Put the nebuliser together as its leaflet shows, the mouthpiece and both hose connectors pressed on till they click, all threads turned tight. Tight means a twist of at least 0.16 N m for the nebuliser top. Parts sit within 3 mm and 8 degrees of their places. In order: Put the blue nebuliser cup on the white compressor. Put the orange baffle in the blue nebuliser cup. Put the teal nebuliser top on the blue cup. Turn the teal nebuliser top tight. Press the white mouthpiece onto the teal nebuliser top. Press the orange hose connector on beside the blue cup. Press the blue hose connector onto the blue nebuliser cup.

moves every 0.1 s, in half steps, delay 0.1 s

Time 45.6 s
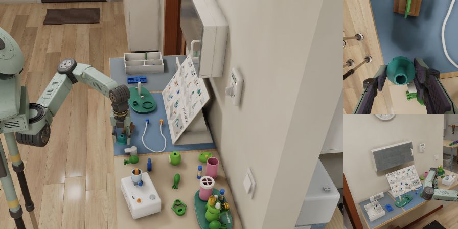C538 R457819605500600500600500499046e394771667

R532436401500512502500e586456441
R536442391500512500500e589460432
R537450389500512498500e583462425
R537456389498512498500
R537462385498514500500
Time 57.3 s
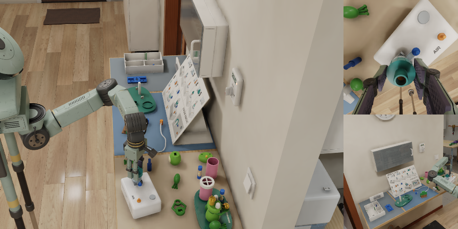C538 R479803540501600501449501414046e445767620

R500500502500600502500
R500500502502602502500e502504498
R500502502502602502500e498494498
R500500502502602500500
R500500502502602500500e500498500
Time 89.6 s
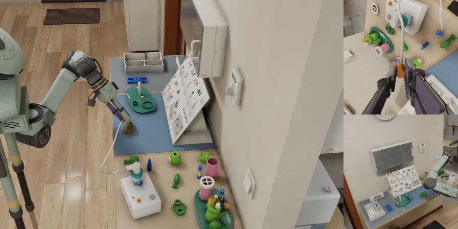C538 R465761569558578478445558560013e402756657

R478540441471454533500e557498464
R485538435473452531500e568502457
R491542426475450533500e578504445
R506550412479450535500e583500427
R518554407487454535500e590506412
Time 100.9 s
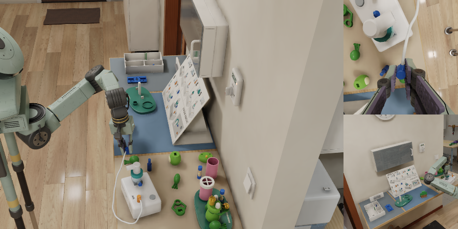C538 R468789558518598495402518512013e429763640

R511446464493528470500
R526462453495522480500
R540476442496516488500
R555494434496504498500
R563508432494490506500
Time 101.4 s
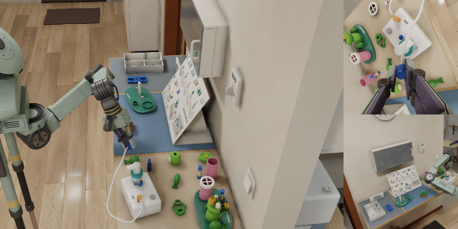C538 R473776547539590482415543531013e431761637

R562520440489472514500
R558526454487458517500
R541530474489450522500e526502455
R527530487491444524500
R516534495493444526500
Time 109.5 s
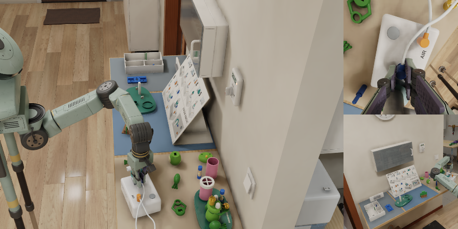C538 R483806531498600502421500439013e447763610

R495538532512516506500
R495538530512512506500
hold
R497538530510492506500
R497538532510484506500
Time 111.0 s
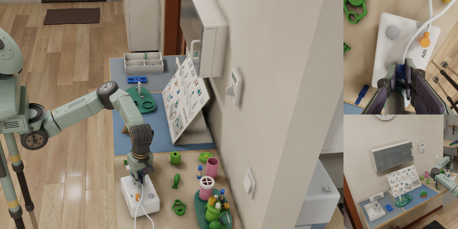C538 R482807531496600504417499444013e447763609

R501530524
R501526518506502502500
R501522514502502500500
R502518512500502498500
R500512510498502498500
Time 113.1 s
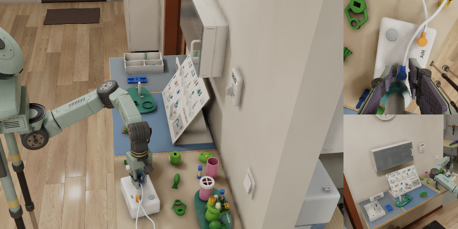C538 R482805530500600499416500446028e447764612

R500450496494500490500
R502452490489500482500
R501454478481500471500
R500460462475500463500e495510528
R500470452474500459500e503524522
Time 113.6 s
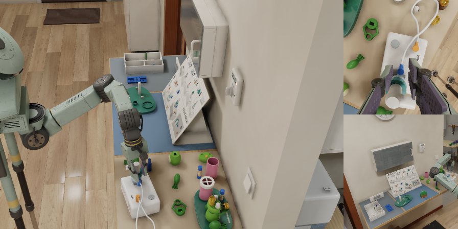C538 R482792527518598488417509445028e443758614

R500482448476500461500e503522514
R498488454479500467500e510528506
R498492462483500475500e514532501
R499498466487500481500e510520496
R499500476492500488500
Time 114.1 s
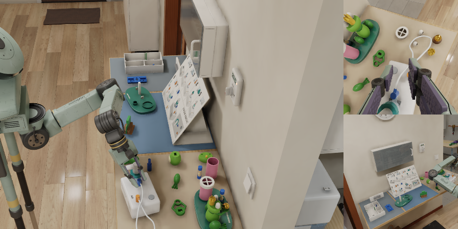C538 R482788514546584471422523442028e445765618

R498500488
hold
hold
hold
hold
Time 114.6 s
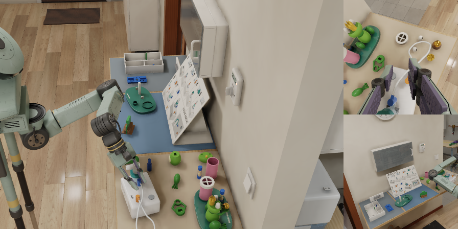C538 R482788512549581469423525442028e445765617

hold
hold
hold
hold
hold
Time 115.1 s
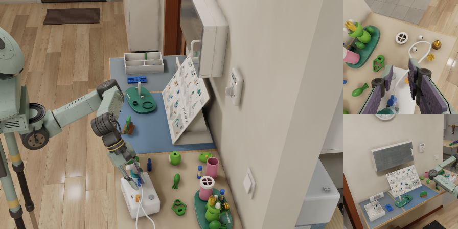C538 R482788512549581469423525442028e445765617

done
